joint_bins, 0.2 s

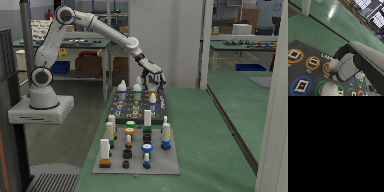R joints -20 18 103 -44 36 45, 681 177 101, -2 -1 -100, 99 -15 -1, 59, tips 21 26 177, 34 106 178, 9 106 178, -14 57 94, -30 56 85. Torso joints 418. Base. Camera 678 -1632 662, -3 95 -32, 100 3 1

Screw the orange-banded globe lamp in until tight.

137 126 131 176 107 60 111 128 128 128 128 128 128 128 128 128 128 128 128 128 128 128 128 128 128 128
